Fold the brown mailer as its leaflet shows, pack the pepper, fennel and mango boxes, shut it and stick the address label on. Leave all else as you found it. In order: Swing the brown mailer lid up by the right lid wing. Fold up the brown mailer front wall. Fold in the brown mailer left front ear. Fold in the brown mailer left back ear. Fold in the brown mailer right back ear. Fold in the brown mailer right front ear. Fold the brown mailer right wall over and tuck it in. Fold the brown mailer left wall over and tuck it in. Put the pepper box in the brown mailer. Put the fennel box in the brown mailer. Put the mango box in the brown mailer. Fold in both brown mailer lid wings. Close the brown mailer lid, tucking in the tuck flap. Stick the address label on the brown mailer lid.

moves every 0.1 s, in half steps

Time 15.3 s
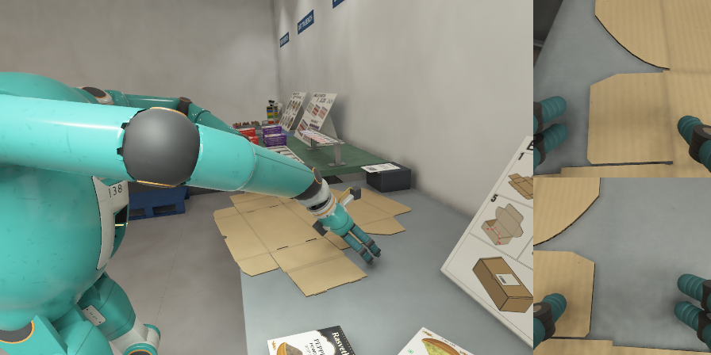C517 R541596407552580530539508408085t500448645i512550647m488548646e465518339 L507596506559580511528493404085t500552646i512450647m488450646e419518541

hold
Rm500504501 L500514500m500498501
R497510499m500505501 L499514498
R490508495 L495512493
R478508487m500505501 L492510484
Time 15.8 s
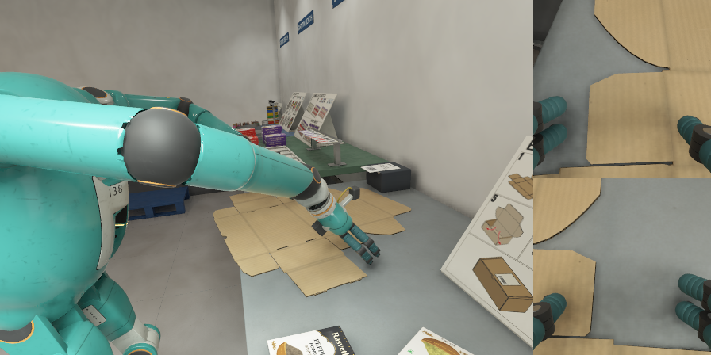C517 R540596408552580529540507408086t500448646i512551647m488550647e465518339 L507596506559580511527494404085t500552646i512450647m488449646e420518541

R466506473501502504500 L485508472m500499502
R461504462500504506500m500504500e487486456 L481504462
R464504452500506506500m500503500e485484456 L481504458494500502500m500503501
R467506449500508506500 L485504456495502504500m500506501
R469506448501508508500m500502500 L489504455495504504500m500508501
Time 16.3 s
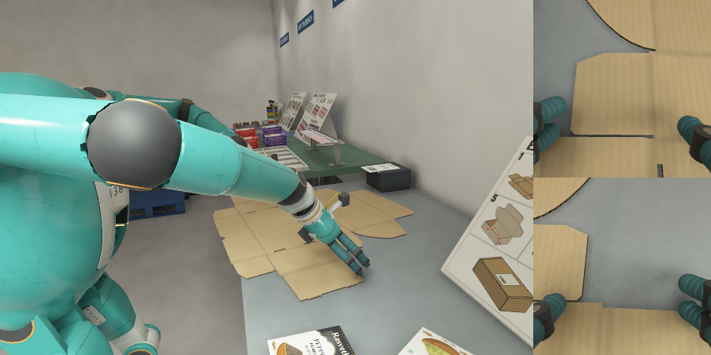C517 R531596398551581527536507407087t500448646i512551647m488552647e462515328 L504596497558581510526493404088t500552646i512450647m488444647e421519539

R469506448501508508500 L489504457495506504500m500508501
R468506446498508507500 L489504457495506504500m500508501
R468506446498506507500m500502500 L489504457496504506500m500508500e516498487
R467506449501506508500m500502500 L491504456496504506500m500507500
R462506453499508509500 L491504456496506506500m500507500
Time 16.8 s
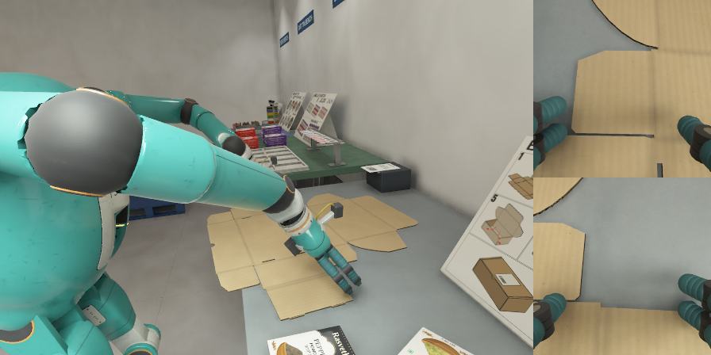C517 R523596384549584523531509405086t500448646i512551647m488551647e456512316 L501596486555583506522493403085t500552646i512450647m488449647e426520536

R455508462499510509500m500502500 L489504455496508506500m500505500
R449508473500512511500 L486504458496508506500
R443508480500512511500e483488479 L478502466495512510500m500502500
R442508484500512511500 L474502472494514513500
R452508487500510511500m500499500 L475502480496514512500
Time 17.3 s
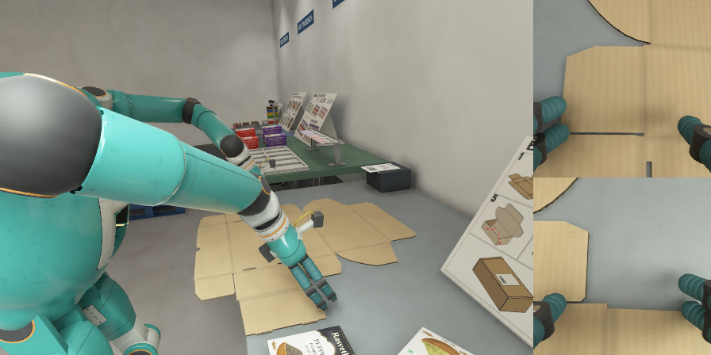C517 R511596377545588518521509403088t500448646i512551647m488554646e451509310 L497596476549587499513492401085t500552646i512450647m488451646e428519533

R464508491499506509500m500497500 L480504487497510510500m500502501
R479508495 L489502494498506505500
R490506497501502504500m500496500
Rm500496501 Lm500502500
R496506500503502501500 L499504498
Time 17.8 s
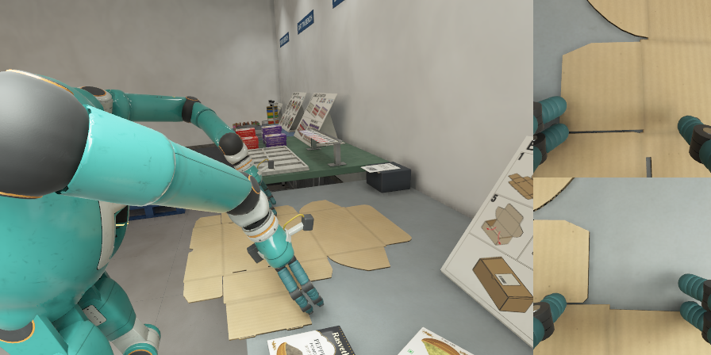C517 R506596376542589515518508402087t500448646i512551647m488553646e450508308 L494596474545589496508492401085t500552646i512450647m488450647e428518534

Rm500496501 Lm500501500
hold
R496502501t500504500i500496500m500494501 L500500500t500495500i500503500m500501500
R496484501t500512500i500488500m500487500 L498482501t500488500i500511500
R498460501503500503500t500511500i500488500 L493462498t500488500m500501500
